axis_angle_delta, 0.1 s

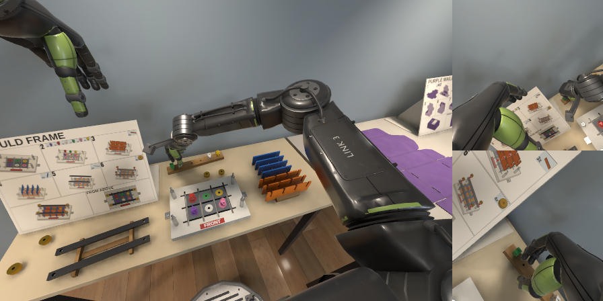R 564 34 98, -1 0 -100, 91 41 -2, 27, tips 15 26 124, 24 67 126, 6 68 125, -10 40 66, -21 39 59. L 443 128 424, 0 0 -100, -100 0 0, 96, tips 15 12 123, 21 -106 124, 4 -106 125, -13 -107 122, -28 -104 102. Base. Camera 103 -24 545, 70 -22 -68, -29 -96 0

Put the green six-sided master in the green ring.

right position: 2.3 1.6 0.0; rotation: -0.02 -0.05 -1.00 9.0; gripper: 2.7; thumb: 0.0 0.0 0.0; index: 0.0 0.1 0.0; middle: 0.0 0.0 0.0; ring: 0.0 0.0 0.0; little: 0.1 0.0 0.0
left position: 0.0 0.0 0.0; rotation: 0.98 0.13 -0.12 0.1
base: 0.0 0.0 0.0
